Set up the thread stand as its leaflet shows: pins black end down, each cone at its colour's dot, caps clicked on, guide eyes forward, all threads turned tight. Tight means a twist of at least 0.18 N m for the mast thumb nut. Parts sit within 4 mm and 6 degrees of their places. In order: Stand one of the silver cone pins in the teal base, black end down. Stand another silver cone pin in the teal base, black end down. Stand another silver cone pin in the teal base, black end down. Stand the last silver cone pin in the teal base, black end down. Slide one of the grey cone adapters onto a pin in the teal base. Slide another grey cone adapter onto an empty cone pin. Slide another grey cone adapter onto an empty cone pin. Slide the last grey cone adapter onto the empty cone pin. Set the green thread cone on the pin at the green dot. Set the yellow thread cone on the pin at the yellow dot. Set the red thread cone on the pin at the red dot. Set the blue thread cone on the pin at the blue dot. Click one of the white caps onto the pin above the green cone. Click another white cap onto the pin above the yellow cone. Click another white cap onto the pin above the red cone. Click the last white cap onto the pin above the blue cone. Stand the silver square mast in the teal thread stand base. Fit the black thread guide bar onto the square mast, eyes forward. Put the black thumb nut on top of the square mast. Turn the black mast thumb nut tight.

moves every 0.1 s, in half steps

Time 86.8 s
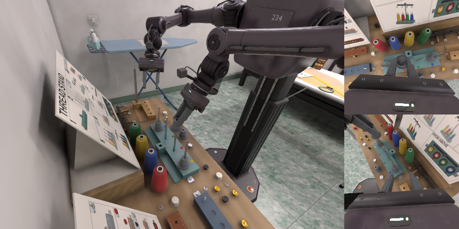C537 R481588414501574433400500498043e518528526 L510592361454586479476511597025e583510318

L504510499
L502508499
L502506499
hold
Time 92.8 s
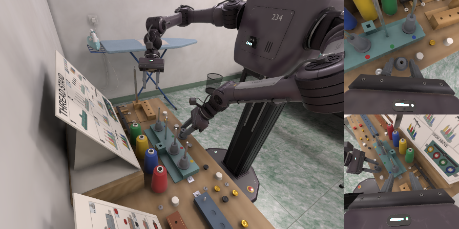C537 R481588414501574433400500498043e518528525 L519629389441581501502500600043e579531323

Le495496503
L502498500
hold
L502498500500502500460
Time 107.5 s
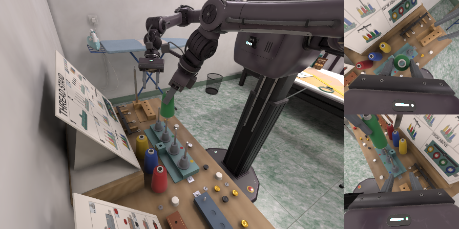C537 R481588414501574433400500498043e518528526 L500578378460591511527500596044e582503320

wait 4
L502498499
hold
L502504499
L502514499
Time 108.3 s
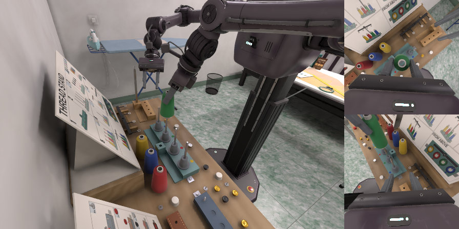C537 R481588414501574433400500498043e518528526 L500579378460591511527500596044e582503320

L500528498500500502500
L502544499
L504556499
L504564499e494532501
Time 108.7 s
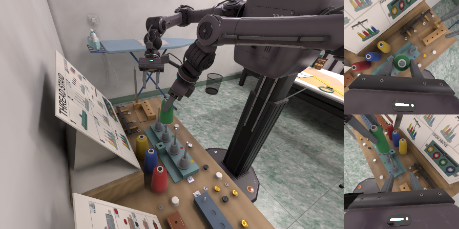C537 R481588414501574433400500498043e518528526 L500588377459591511527501596044e581508320

L502566499e491530504
L502566499e493532504
L504556501e490530506
L502540500
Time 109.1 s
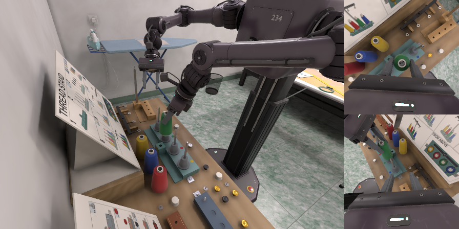C537 R481588414501574433400500498043e518528526 L500602377459591511527501596044e580515321

L502528499
L504520499
L504516499
L502512499
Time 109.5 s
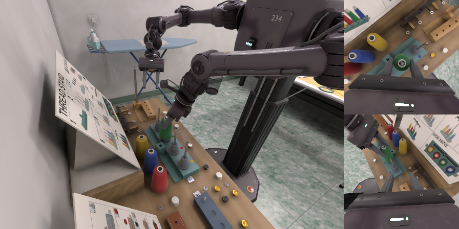C537 R481588414501574433400500498043e518528526 L500608377459591511527501596044e579518321

L502510499
hold
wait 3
L504500499500500500516
hold
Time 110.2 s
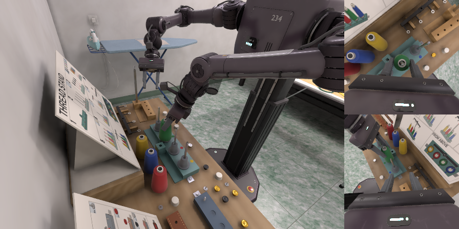C537 R481588414501574433400500498043e518528526 L500609377459590511527500596044e579519321

hold
hold
hold
hold
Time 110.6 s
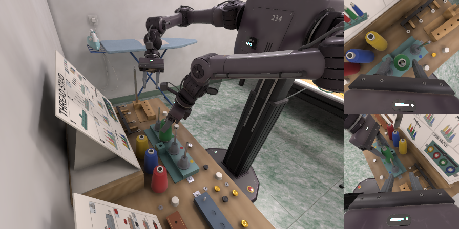C537 R481588414501574433400500498043e518528526 L500610377459591511527500596060e579519321

L504490499
L513474497
L520460494
L524454493e513472489
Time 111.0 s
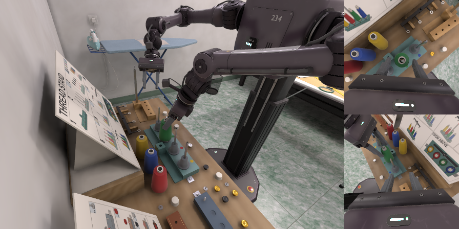C537 R481588414501574433400500498043e518528526 L502605377459590511527501596060e581517319

L521450491500498498500
L513448489499496496500
L498454481499492494500
L478464472498490491500
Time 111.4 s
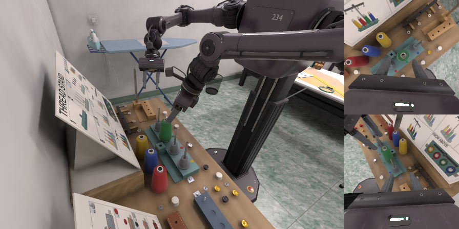C537 R482588414501574433400500498043e518528526 L504594374461592510524500597060e584511318

L459478464498488489500
L440490457497484487500
L433508453497482485500e442496554
L434526456497484485500
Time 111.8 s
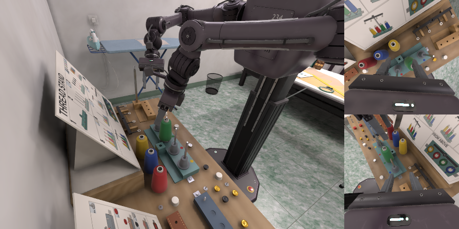C537 R481588414501574433400500498043e518528526 L492592365470595504513500599060e575508326

L445540464499484487500
L463548475498486489500
L479546485499490494500
L490534491499496496500
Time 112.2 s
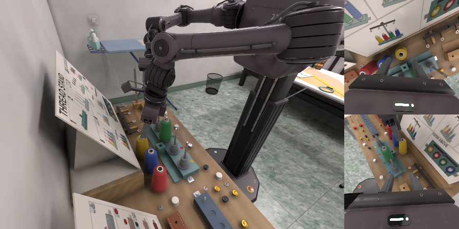C537 R481588414501574433400500498043e518528526 L482602360478598501503500600060e566514336

L497520495499498498500
L500508498500498500500
L504504501
L504502499
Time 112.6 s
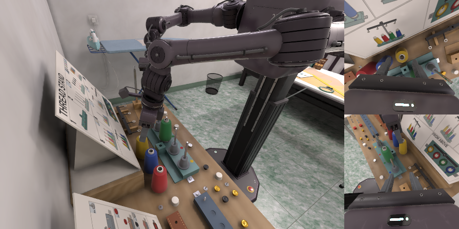C537 R481588414501574433400500498043e518528526 L481605359479598501502500600060e564516339

L502502499
hold
hold
hold
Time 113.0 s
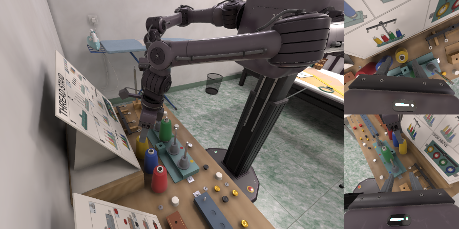C537 R481588414501574433400500498043e518528526 L481606359479598501502500600060e564516339

L500514500
L496530501
L494538501
L494536501
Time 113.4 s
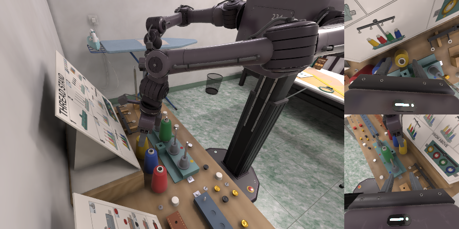C537 R481588414501574433400500498043e518528526 L479613359479598501502500600060e563520341

L496530499
L500524500
L502512500
L504504499
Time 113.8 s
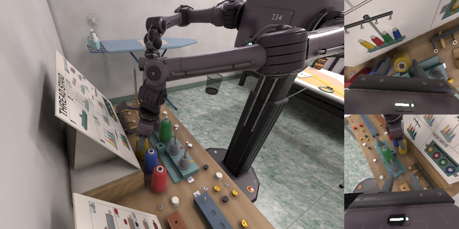C537 R481588414501574433400500498043e518528526 L478617359479598501502500600060e562523344

hold
hold
L504498501500500500494
hold
hold
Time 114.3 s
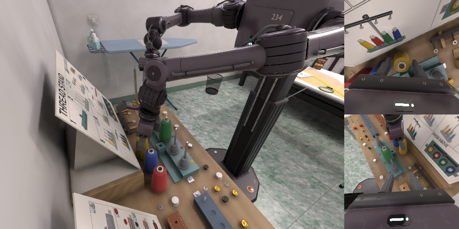C537 R481588414501574433400500498043e518528526 L478617359479598501502500600054e562523344

hold
L504498499500500502494
hold
L502496499500500500494
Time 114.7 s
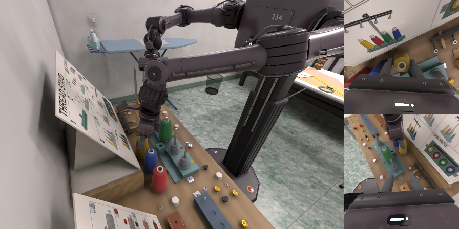C537 R481588414501574433400500498043e518528526 L478617359479598500502500600045e562523343

hold
L504498499500500500494
hold
L504494499
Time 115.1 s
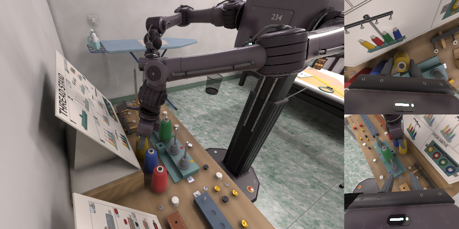C537 R481588414501574433400500498043e518528526 L478617359479598500502500600044e562523344

L504476501
L504456499500502500500e498472500
L509432498500506500500
L515414495500512500500
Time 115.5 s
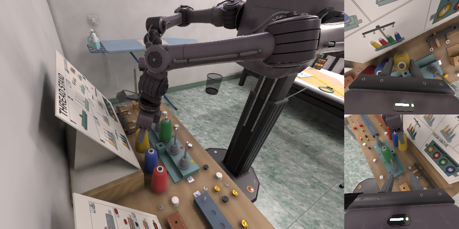C537 R481588414501574433400500498043e518528526 L479606359479598501505500600044e563517341

L526404494500518500500
L535402490500520500500
L547404484500522500500
L556410482500524498500e542446461
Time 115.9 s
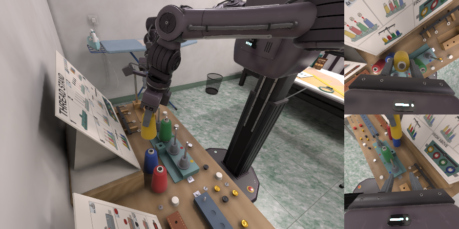C537 R481588414501574433400500498043e518528526 L487585356479598504521501598044e570505332

L567420479500524498500e551448459
L576428475500524500500
L585442471500524500500e569462453
L590458468500524498500e574462458
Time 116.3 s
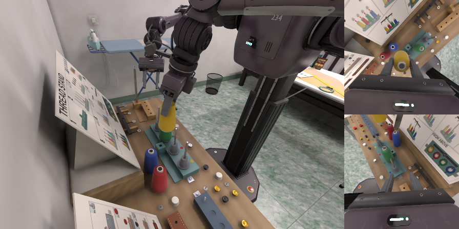C537 R481588414501574433400500498043e518528526 L503571351480598507538501592044e584495321

L585480471500520498500e568478463
L574500474500516498500e559498467
L554522480500512498500
L536536488500510500500
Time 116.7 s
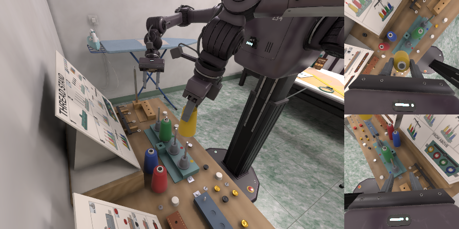C537 R482588414501574433400500498043e518528526 L517573346482598510549500587044e598493314

L520538494500508500500
L509530498
L506516499500502500500
L504504501
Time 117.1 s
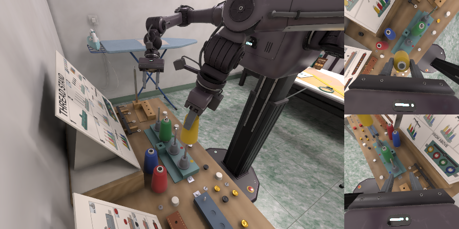C537 R481588414501574433400500498043e518528526 L519578345482598510552500586044e600496312

hold
L502498500
hold
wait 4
L504508501
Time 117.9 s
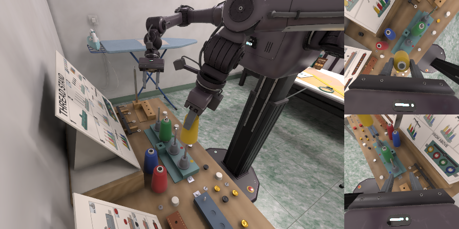C537 R481588414501574433400500498043e518528526 L519578345482598510551500586044e599497312

L502522500501500502500
L502538499
L502552499
L502562499e485524501
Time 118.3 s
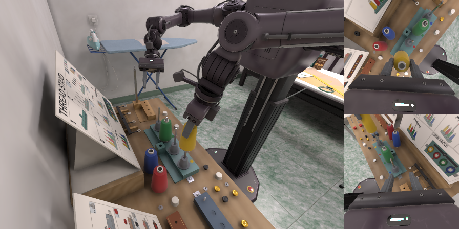C537 R481588414501574433400500498043e518528526 L519588345482598511551500586044e599501311

L504566501e485526501
L504566501e485530501
L504562499e485532501
L502550499e487522503
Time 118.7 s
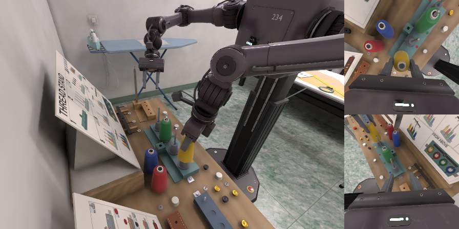C537 R481588414501574433400500498043e518528526 L519603345482598511551500586044e596507311

L502536500
L502524500
L502516500
L504514499
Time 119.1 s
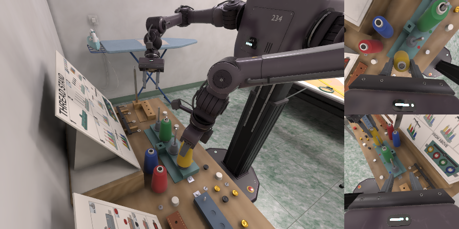C537 R481588414501574433400500498043e518528526 L518608345481598511551500586044e595509311

L504512499
L502506500
hold
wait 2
L504500499500500500516
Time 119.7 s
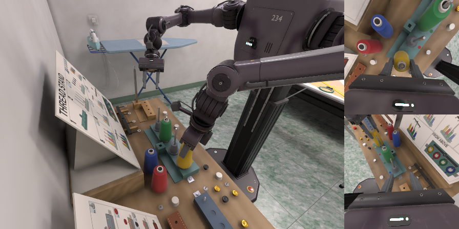C537 R481588414501574433400500498043e518528526 L519610345481598511551500586044e594510312

hold
hold
hold
hold
L502498500
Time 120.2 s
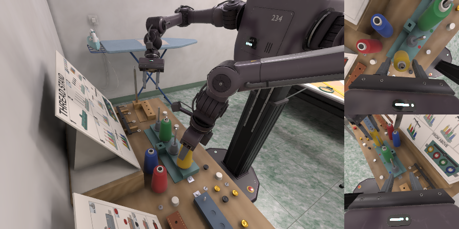C537 R481588414501574433400500498043e518528526 L519610345482598511551500586060e594511311

L504488499
L507470497
L509456496
L512448495
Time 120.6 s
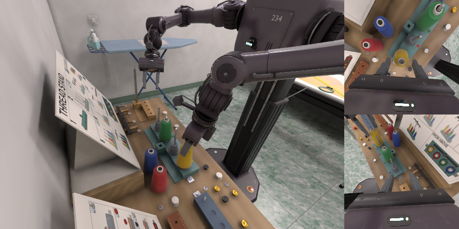C537 R481588414501574433400500498043e518528526 L520603345481598511551500586060e597508311

L507448489500496500500
L498456481500494500500
L480470471500490500500
L462484460500486500500e474490512
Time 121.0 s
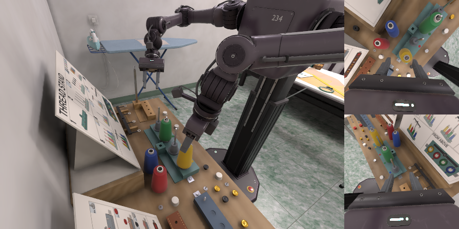C537 R482588414501574433400500498043e518528526 L517595340481598510546500589060e599505310

L448502449500482500500
L438516442500480500500
L441528447500480500500
L452536462500482500500
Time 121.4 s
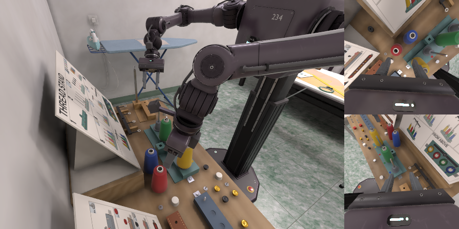C537 R481588414501574433400500498043e518528526 L504599328480598507533500594060e590507314

L469536476498488500500
L484528488498492500500
L495516497
L500510500500498502500
